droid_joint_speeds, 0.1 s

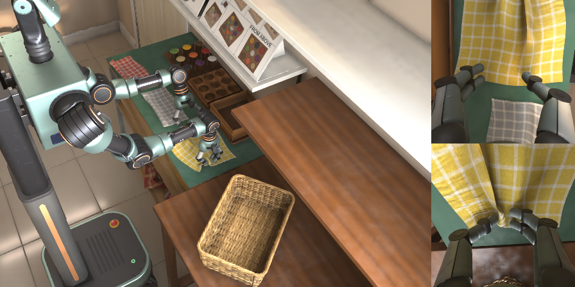R joints 24 -12 62 -11 -85 6, 545 -131 16, 3 0 -100, 100 -1 3, 19, tips 0 -17 143, 12 19 146, -12 19 145. L joints 26 -10 64 11 -85 3, 563 68 47, 6 -35 -94, -100 0 -6, 64, tips 0 41 145, 12 -40 146, -12 -40 147. Torso joints 800. Base. Camera -60 -1137 1484, 35 55 -76, 86 -51 3

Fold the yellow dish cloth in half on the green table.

[0.00, 0.00, 0.01, 0.00, 0.00, 0.00, 0.67, 0.000, -0.020, -0.002, 0.000, 0.012, -0.003, 0.000, 0.016, 0.002, 0.00, 0.00, 0.01, 0.00, 0.00, 0.00, 0.49, 0.000, 0.000, 0.000, 0.000, 0.000, 0.000, 0.000, 0.000, 0.000, -0.001, 0.000, 0.000, 0.00]
